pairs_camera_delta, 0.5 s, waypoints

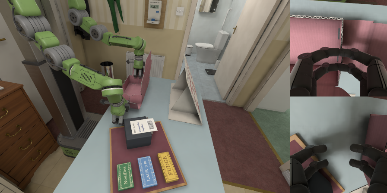R -124 105 709, 1 55 84, 18 -82 54, 44, tips 18 -30 131, 18 30 131, -18 30 131, -18 -31 131. L -50 -145 997, -4 79 61, 17 -59 79, 0, tips 18 6 128, 18 -4 129, -18 -5 129, -18 5 129. Base. Camera 553, 6 -79 -61

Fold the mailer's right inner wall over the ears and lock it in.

R: position x=+17 y=-75 z=+35 rotation rx=+5.8 ry=+0.9 rz=-0.2 grip=-1 thumb thumb_x=+0 thumb_y=+0 thumb_z=+0 index index_x=+0 index_y=+1 index_z=+0 middle middle_x=+0 middle_y=+1 middle_z=+0 ring ring_x=+0 ring_y=+0 ring_z=+0 | L: position x=-3 y=+11 z=+10 rotation rx=-0.1 ry=-0.6 rz=+1.0 thumb thumb_x=+0 thumb_y=-11 thumb_z=-7 index index_x=+0 index_y=+21 index_z=-14 middle middle_x=+0 middle_y=+22 middle_z=-16 ring ring_x=+0 ring_y=-22 ring_z=-15 | base forward=+0 left=+0 turn_left=+0.0
